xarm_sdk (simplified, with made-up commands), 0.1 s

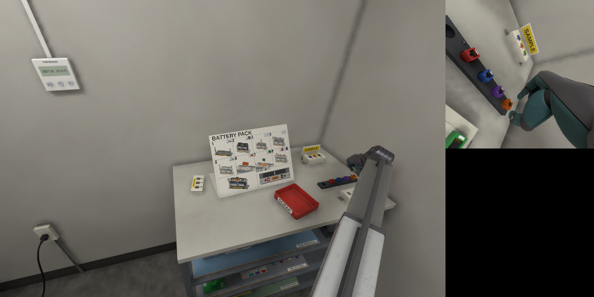R 608 -689 63, 1 -46 -89, 100 3 -1, 14, tips 15 24 122, 15 70 123, 6 36 86, -8 31 78, -18 32 70. Base. Camera 41 148 679, 82 -20 -54, -23 -97 0
arm.set_servo_cartesian([607.8, -688.8, 63.0, -179.5, 27.2, 91.8])
arm.set_gripper_position(127)
arm.move_thumb(15.3, 24.3, 122.1)
arm.move_index(14.7, 70.1, 122.9)
arm.move_middle(6.2, 36.2, 86.2)
arm.move_ring(-8.4, 31.2, 78.3)
arm.move_little(-18.0, 32.2, 70.5)
base.move(0.0, 0.0, 0.0)

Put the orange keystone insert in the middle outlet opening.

arm.set_servo_cartesian([608.0, -689.7, 59.8, -179.5, 27.2, 91.8])
arm.set_gripper_position(126)
arm.move_thumb(15.3, 24.5, 121.8)
arm.move_index(15.0, 69.8, 122.9)
arm.move_middle(5.9, 36.0, 85.8)
arm.move_ring(-8.3, 30.7, 77.1)
arm.move_little(-17.5, 32.3, 70.9)
base.move(0.0, 0.1, 0.0)
